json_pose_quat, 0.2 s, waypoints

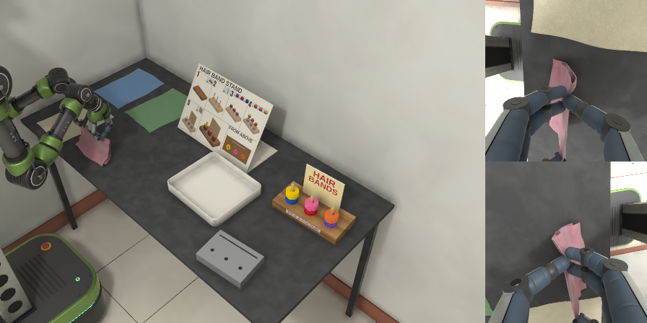R 457 -99 895, -11 1 -99, -99 7 11, 0, tips 0 -4 141, 12 7 145, -12 7 144. L 456 30 896, -11 0 -99, 99 0 -11, 0, tips 0 5 141, 12 -8 144, -12 -7 144. Base. Camera -278 -1570 2214, 53 50 -69, 69 -73 0
{"right": {"position": [0.457, -0.099, 0.895], "rotation": [0.037, 0.681, -0.730, -0.039], "gripper": 0.000, "thumb": [0.000, -0.004, 0.141], "index": [0.012, 0.007, 0.145], "middle": [-0.012, 0.007, 0.144]}, "left": {"position": [0.456, 0.030, 0.896], "rotation": [0.037, -0.706, -0.706, 0.038], "gripper": 0.000, "thumb": [0.000, 0.005, 0.141], "index": [0.012, -0.008, 0.144], "middle": [-0.012, -0.007, 0.144]}, "base": [0.000, 0.000, 0.000]}

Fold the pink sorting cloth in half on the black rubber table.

{"right": {"position": [0.484, -0.099, 0.879], "rotation": [0.059, 0.679, -0.728, -0.066], "thumb": [0.000, 0.006, 0.136], "index": [0.012, -0.002, 0.140], "middle": [-0.012, -0.003, 0.140]}, "left": {"position": [0.483, 0.031, 0.879], "rotation": [0.059, -0.704, -0.705, 0.060], "thumb": [0.000, -0.005, 0.136], "index": [0.012, 0.002, 0.140], "middle": [-0.012, 0.001, 0.140]}}
